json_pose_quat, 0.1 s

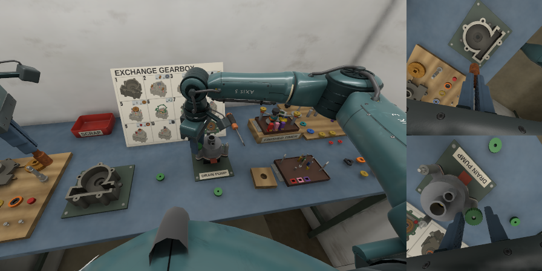R 449 -46 976, -1 0 -100, -85 53 1, 35. L 391 328 1101, 1 0 -100, -91 -42 -1, 5. Base. Head -9 45. Camera 110 -12 1358, 70 -11 -70, -15 -99 0
{"right": {"position": [0.449, -0.046, 0.976], "rotation": [0.005, 0.485, -0.874, -0.002], "gripper": 0.035}, "left": {"position": [0.391, 0.328, 1.101], "rotation": [0.001, -0.843, 0.539, -0.003], "gripper": 0.005}, "base": [0.000, 0.000, 0.000], "head": [-0.149, 0.780]}

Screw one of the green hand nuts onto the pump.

{"right": {"position": [0.449, -0.045, 0.976], "rotation": [0.005, 0.387, -0.922, -0.003], "gripper": 0.000}, "left": {"position": [0.391, 0.328, 1.102], "gripper": 0.000}}
